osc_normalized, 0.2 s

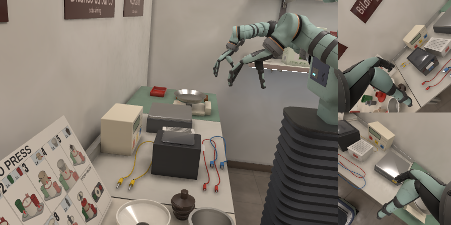R 439 -230 303, -30 21 -93, 95 0 -31, 81, tips 13 -10 103, 18 89 104, 3 90 105. L 430 370 381, 0 0 -100, -100 0 0, 81, tips 13 10 103, 18 -89 104, 3 -90 105. Base. Camera 590 1316 574, 7 -95 -31, -99 -10 8

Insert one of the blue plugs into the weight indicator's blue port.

[0.000, 0.002, 0.001, 0.000, 0.000, 0.000, -1.00, 0.000, 0.000, 0.000, 0.000, 0.000, 0.000, 0.000, 0.000, 0.000, 0.000, 0.003, -0.001, 0.000, 0.000, 0.000, -1.00, 0.000, 0.000, 0.000, -0.006, 0.000, 0.000, 0.000, 0.025, 0.000, 0.000, 0.000, 0.000]
